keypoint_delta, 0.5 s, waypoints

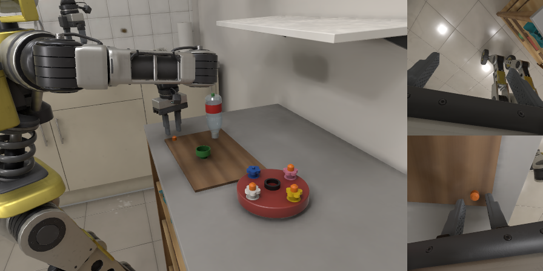R -133 402 992, 0 100 0, -80 0 -59, 33. L -509 127 1255, 0 100 0, 73 0 -69, 110. Base. Camera 450, -3 40 92, 100 7 0

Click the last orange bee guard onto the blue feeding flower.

R500526500500499499500499499 L500500500 B500500500
